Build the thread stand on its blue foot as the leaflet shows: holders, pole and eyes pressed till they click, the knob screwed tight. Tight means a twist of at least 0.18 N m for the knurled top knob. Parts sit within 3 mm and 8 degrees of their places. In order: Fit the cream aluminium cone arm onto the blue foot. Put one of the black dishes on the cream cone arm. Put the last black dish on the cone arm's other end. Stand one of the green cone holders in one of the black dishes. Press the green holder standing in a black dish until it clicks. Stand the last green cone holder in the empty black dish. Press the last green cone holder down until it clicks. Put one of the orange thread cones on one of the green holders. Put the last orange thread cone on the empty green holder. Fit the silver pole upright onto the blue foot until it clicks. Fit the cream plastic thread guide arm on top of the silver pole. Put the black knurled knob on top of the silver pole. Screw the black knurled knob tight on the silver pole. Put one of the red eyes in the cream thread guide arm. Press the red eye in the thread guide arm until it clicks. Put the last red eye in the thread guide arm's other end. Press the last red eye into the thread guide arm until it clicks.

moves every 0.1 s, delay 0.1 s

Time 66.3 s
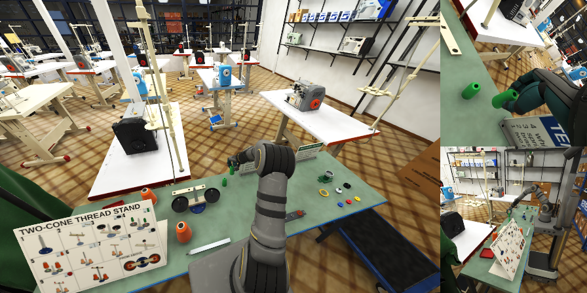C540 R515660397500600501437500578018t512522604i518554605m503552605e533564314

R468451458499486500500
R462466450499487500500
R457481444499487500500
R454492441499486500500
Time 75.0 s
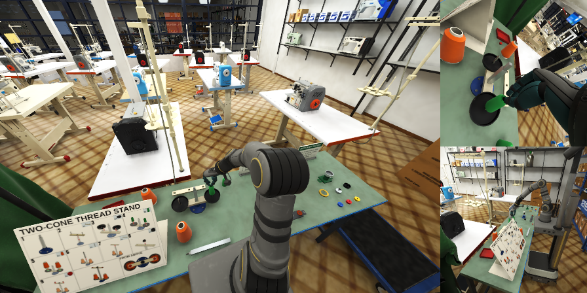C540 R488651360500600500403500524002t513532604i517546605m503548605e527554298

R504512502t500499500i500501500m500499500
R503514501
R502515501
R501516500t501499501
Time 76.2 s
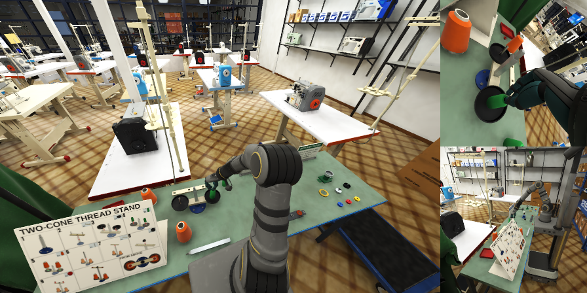C540 R489662361501600500403500524001t511532604i517547605m503546605e528558306

Rt503499501
R499506500
hold
R499505500t504495501i500503500m500503500
R499497500t504488501i500508500m500509500
R500488502t504480500i500513500m500514500
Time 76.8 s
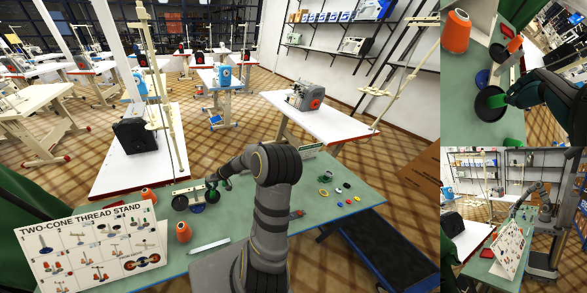C540 R489662361501600500403501524004t512532604i517549605m503549605e528558306

R507486512499499501500t504472499i500517500m500517500
R516489526500498501500t501472498i500518500m500518500
R525503541500496501500t498483499i500517500m500516500
R531515551500495500500t498494500
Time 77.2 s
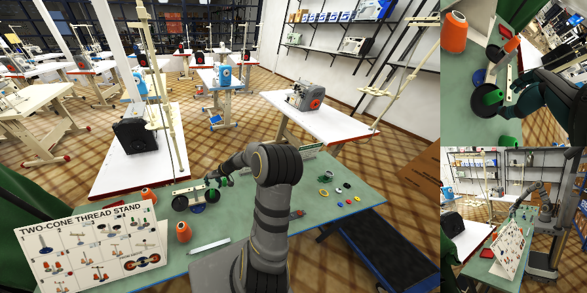C540 R492659367500600500403500522055t515502604i518570605m503570605e530559308

R534523555500495500500t499500501
R534525553500496500500t498502501
R529523545500496500500
R523518535t499501500
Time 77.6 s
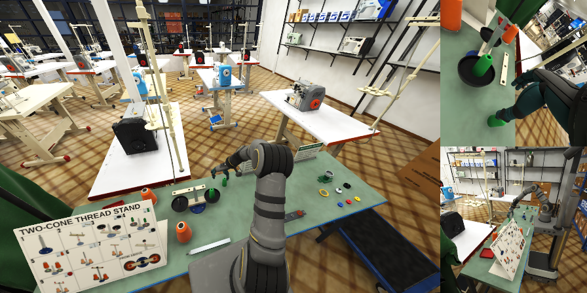C540 R502666383499600499402500517060t513503605i518576605m503575605e533571320

R514512522
hold
R503502504501500499500
hold
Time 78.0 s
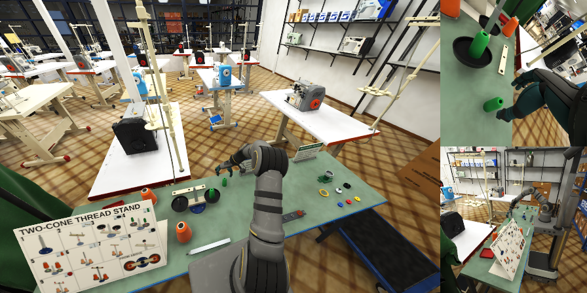C540 R506669388500600499401500516059t513503604i518576605m503575605e534576325

hold
hold
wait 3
R500509500t500505500i500495500m500495500
R500518500
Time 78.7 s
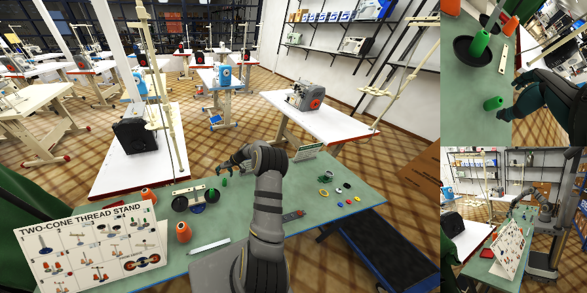C540 R506669389500600500401500516059t513503604i518575605m503575605e534576325

R500527500t500505500i500495500m500495500
R500530500t500505500i500495500m500495500
R500527500t500504500i500495500m500495500
R500522500t500504500i500495500m500495500
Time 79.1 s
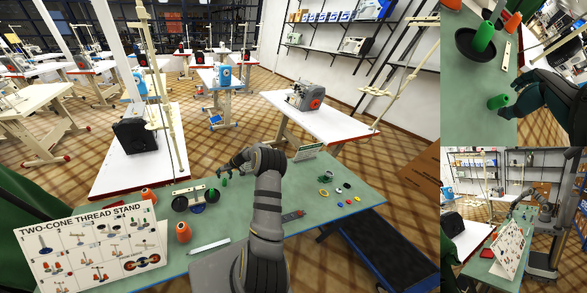C540 R506676388500600500401500516047t513509604i517569605m503569605e535580328

R500514500t500504500i500495500m500495500
Rt500504500i500495500m500495500
Rt500504500i500495500m500495500
Rt500504500i500495500m500495500
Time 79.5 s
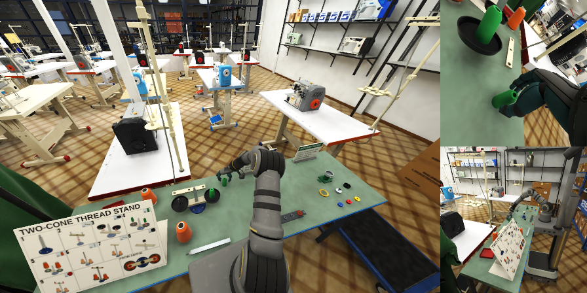C540 R506681388500600500401500516036t513514604i517563605m503563605e536583329

Rt500504500i500495500m500495500
Rt500504500i500495500m500496500
Rt500504500i500495500m500496500
Rt500505500i500495500m500496500
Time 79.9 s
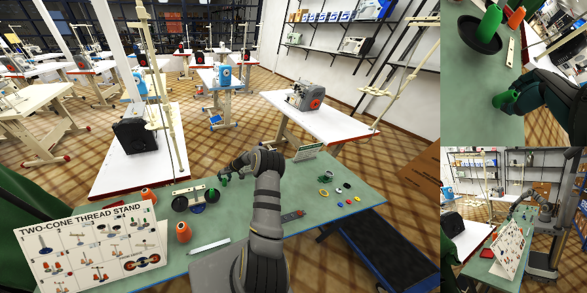C540 R506681388500600500401500516026t513518605i517557605m503557605e536583329

Rt500505500i500495500m500496500
Rt499500500i500499500m500495500
Rm500495500
Rt500508498i500494498m500499499
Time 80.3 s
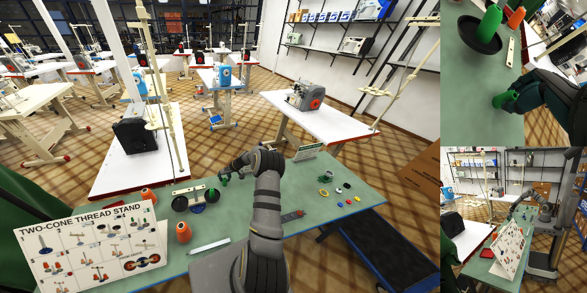C540 R506681389500600500401500516022t513519605i517555606m503553605e536583329

Rt501517496i500490497m500498499
hold
Rt502517495i499489496m501496498
hold
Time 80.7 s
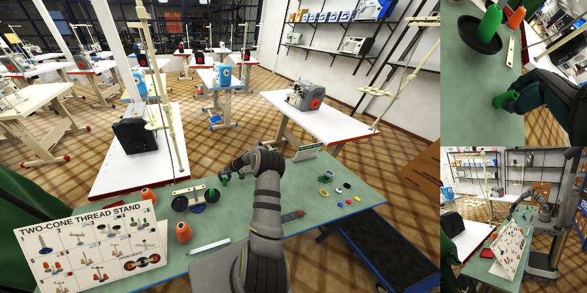C540 R506681389500600500401500516019t512521604i518553605m503553605e536583329

Rt503517495
Ri500488496m500495498
R500496500t502518495
R499487500t502518495
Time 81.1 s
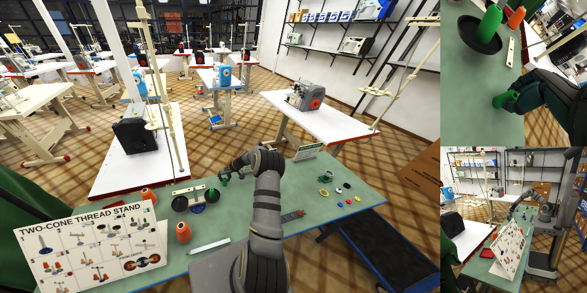C540 R506681388500600500401500516019t513521604i518553605m504553605e536583329

R494476500i499487496
R483464500t503519495m500494498
R470455500
R459448500t503519494i498486495
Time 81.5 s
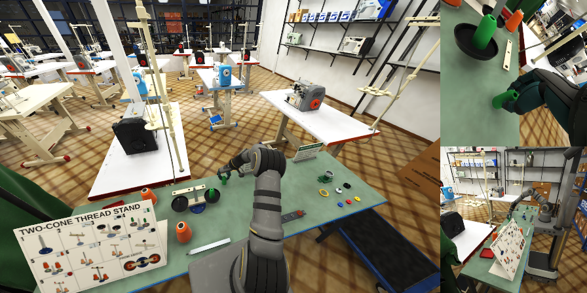C540 R503674389500600500401500516019t513522604i519553606m503553605e533577326

R453445500500499500500t503520494
R449444500
R447445499t502521493m501494497
R443449496i499485494
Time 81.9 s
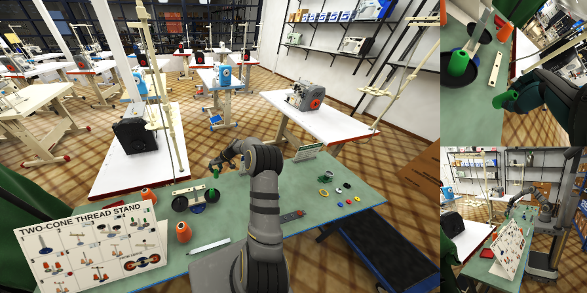C540 R489657389500600500401500515019t513522605i517554605m503553605e526570321

R441457490
R440471478t502522493
R443484464
R449493450
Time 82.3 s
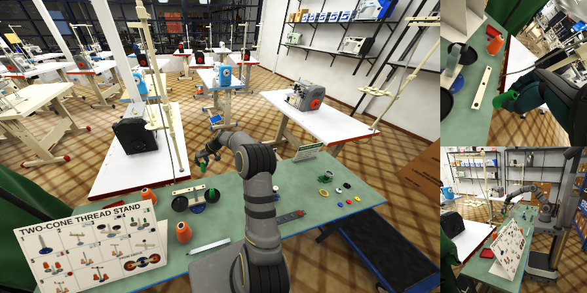C540 R471645385501600500401501515019t513522605i517553605m503553605e519565315

R455497440500499501500
R461500434
R465502433
R469505435
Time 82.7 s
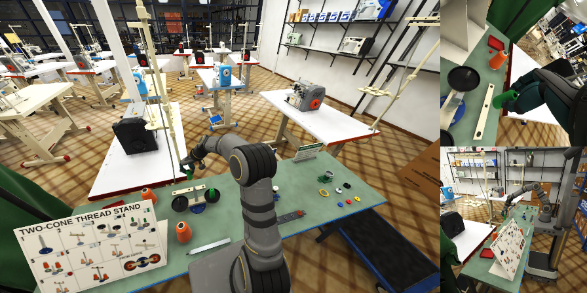C540 R456644367500600500401500515019t513522605i517553605m503553605e517558305

R474510444
R481516459
R489519475
hold
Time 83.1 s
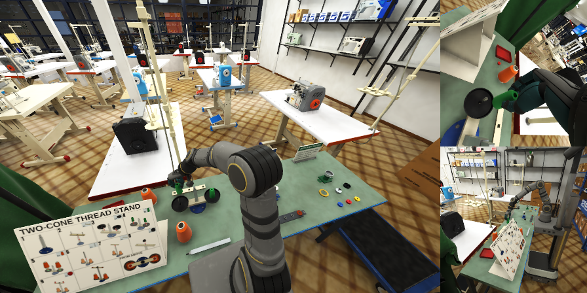C540 R448647351500600500401500514019t513522605i517553605m503553605e516556300

R498508496499499500500
hold
hold
hold
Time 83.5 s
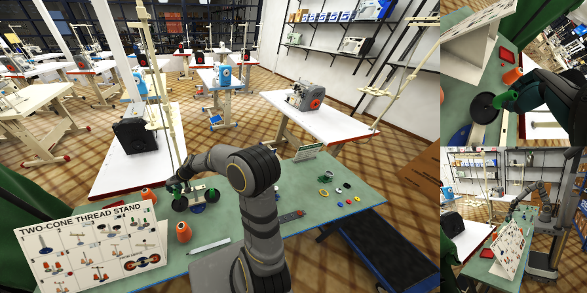C540 R447650348500600500401500514019t513522605i517553605m503553605e515556301

hold
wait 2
R501501500499500500500
R501503500498500500500
R501505500497500500500
